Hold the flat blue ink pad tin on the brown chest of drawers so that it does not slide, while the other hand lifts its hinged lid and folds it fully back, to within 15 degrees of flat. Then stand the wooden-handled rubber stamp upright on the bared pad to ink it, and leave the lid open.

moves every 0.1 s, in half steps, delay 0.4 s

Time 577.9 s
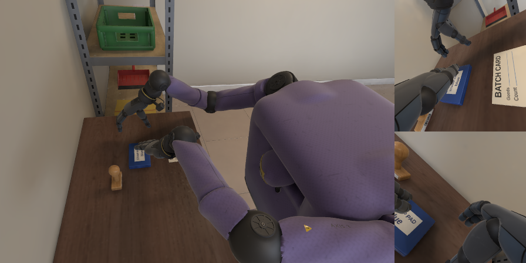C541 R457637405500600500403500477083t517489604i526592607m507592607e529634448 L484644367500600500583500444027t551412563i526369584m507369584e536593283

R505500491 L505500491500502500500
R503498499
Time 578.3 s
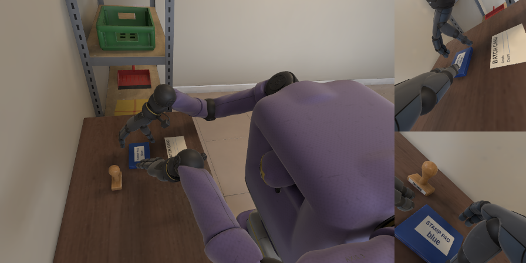C541 R463640390500600500402500478083t517489604i526592607m507592607e529637442 L488646353500600500583500444027t551412563i526369584m507369584e539594270

hold
hold
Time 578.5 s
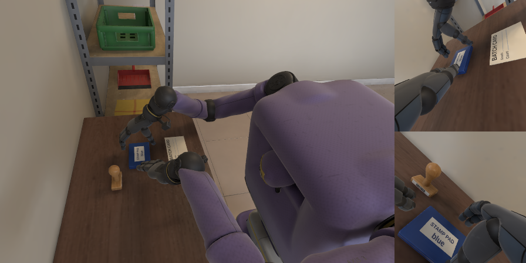C541 R463640390500600500402500478083t517489604i526592607m507592607e528637442 L489647352500600500582500443027t551412563i526369584m507369584e539594270

R500498500 L500498500
hold
hold
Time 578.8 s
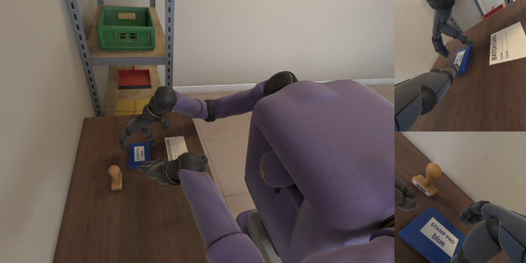C541 R463640390500600500402500478083t517489604i526592607m507592607e528637442 L489647352500600500582500443027t551412563i526369584m507369584e539594270

hold
R504504495 L502508501
R505514491 L500520500
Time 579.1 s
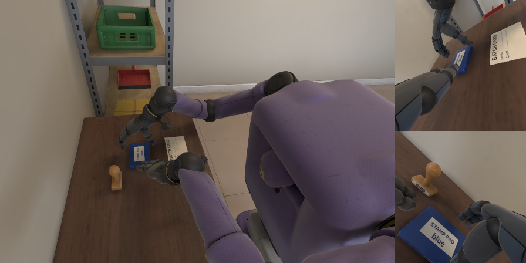C541 R462640390500600500402500478083t517489604i526592607m507592607e528637442 L488647352500600500582500443027t551412563i526369584m507369584e539594270

R505522491 L500528500
R504522495 L503530499
R503518497 L503524499
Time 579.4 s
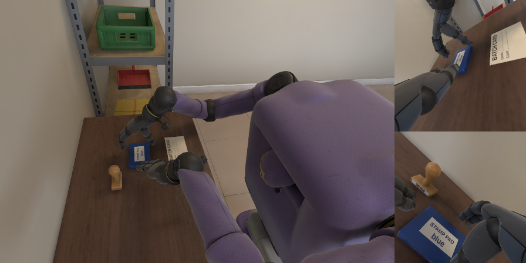C541 R462640390500600500402500478083t517489604i526592607m507592607e529637441 L488647352500600500582500443027t551412563i526369584m507369584e539594270

R503512499 L503518499
R501506498 L502510501
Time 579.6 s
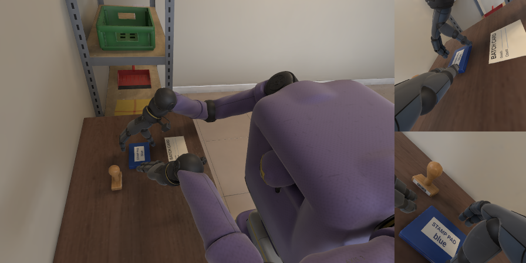C541 R463643389500600500402500478083t517489604i526592607m507592607e529638441 L488650352500600500582500443027t551412563i526369584m507369584e539596271

R501504498 L503506499
R503502499 L503504499
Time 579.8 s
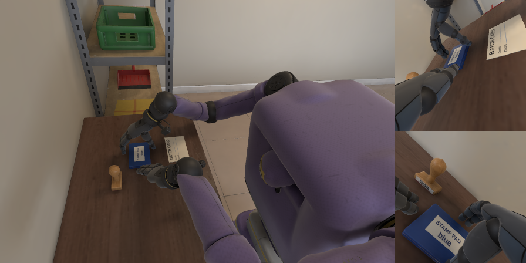C541 R463645389500600500402500478083t517489604i526592607m507592607e530639441 L488653352500600500582500443027t551412563i526369584m507369584e539598271

hold
hold
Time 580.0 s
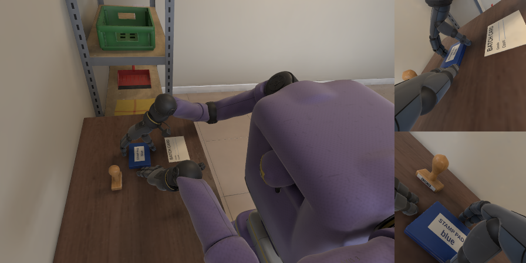C541 R463646389500600500402500478083t517489604i526592607m507592607e531640441 L488655352500600500582500443027t551412563i526369584m507369584e539598271

R503494499 L503496499
R501488498t500505501i500494500m500494500 L504490499
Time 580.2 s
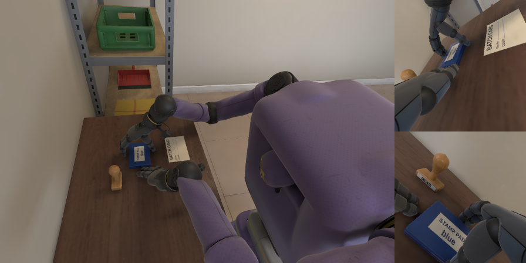C541 R463647389500600500402500478083t517489604i526592607m507592607e531640441 L488655353499600501582501443027t551412563i526369583m507369583e539599271

Rt500504501i500499500m500499500 L504490501
Rt500507502i500494501m500496501 L501492503
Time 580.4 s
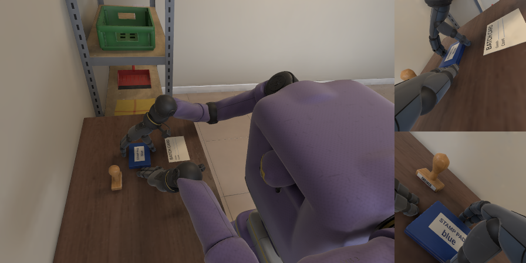C541 R463647389500600500402499478083t517489604i526592606m507592606e531640442 L488656353499600501582501443027t551412563i526369583m507369583e539599271

Rt500505501i500495500m500495500 L501496503
Rt500505500i500496500m500496500
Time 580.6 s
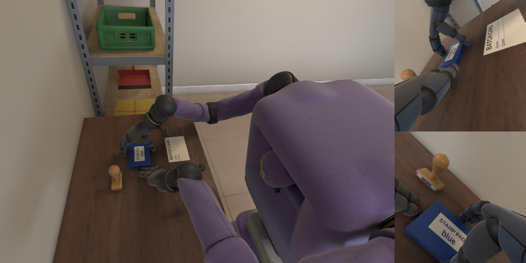C541 R463647389500600500402500478083t517489604i526592606m507592606e531640441 L488655353499600501582501443027t551412563i526369583m507369583e539599271

Ri500497500m500496500
Rt500502500i500496500m500496500
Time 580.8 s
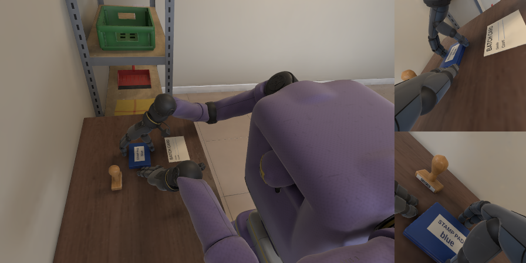C541 R462646389500600500402500478080t517494605i526589607m507589607e530639441 L488655353500600500582501443027t551412563i526369583m507369583e539598272

Ri500498500m500499500
Rt500506501i500496500m500499500
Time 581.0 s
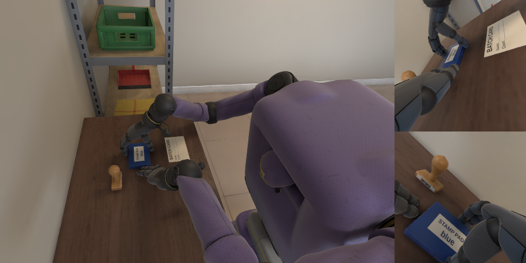C541 R462646389500600500402500478072t517497606i526585607m507585607e530639441 L488654353500600500582500443027t551412563i526369583m507369583e539598272

Rt500510501i500495500m500499500
Rm500498500 L502496501
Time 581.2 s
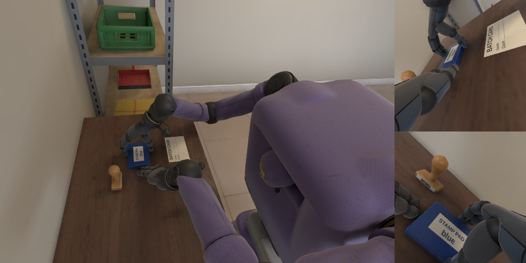C541 R462646389500600500402500478071t517498606i526584607m507584607e530639441 L488655353500600500582500443027t551412563i526369583m507369583e539598272

Rt500510501i500492500m500496500 L501496503
Rt500509501 L501496504
hold
